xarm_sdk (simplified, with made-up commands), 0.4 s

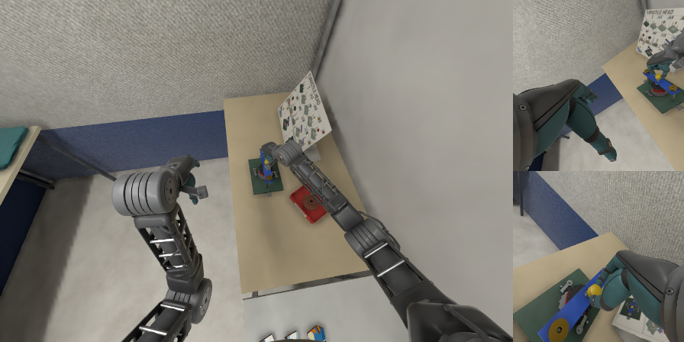R 624 -122 148, 0 0 -100, 95 32 0, 11, tips 15 27 124, 16 63 125, 7 44 63, -10 42 56. L 451 140 380, 0 0 -100, -100 0 0, 96, tips 15 12 123, 21 -106 124, 4 -106 125, -13 -107 122. Base. Head -9 63. Camera 223 -9 846, 45 -7 -89, -15 -99 0
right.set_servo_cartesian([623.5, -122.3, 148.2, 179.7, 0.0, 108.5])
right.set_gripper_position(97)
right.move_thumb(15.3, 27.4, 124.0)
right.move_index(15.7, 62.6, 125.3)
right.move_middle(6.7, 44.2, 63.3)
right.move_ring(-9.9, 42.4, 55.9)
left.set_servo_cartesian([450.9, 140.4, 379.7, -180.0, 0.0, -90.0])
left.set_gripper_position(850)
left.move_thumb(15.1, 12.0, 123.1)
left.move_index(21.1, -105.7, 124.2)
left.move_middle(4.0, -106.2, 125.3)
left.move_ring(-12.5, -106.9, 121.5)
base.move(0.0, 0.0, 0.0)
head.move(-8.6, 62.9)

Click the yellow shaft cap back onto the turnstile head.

right.set_servo_cartesian([622.4, -119.0, 139.3, 179.7, -0.1, 108.5])
right.set_gripper_position(0)
right.move_thumb(16.8, 43.0, 119.2)
right.move_index(18.5, 46.4, 120.0)
right.move_middle(6.6, 44.2, 63.2)
right.move_ring(-9.9, 41.7, 56.3)
left.set_servo_cartesian([450.7, 140.1, 379.6, -180.0, 0.0, -90.0])
base.move(0.1, 0.0, 0.0)
head.move(-8.6, 62.8)
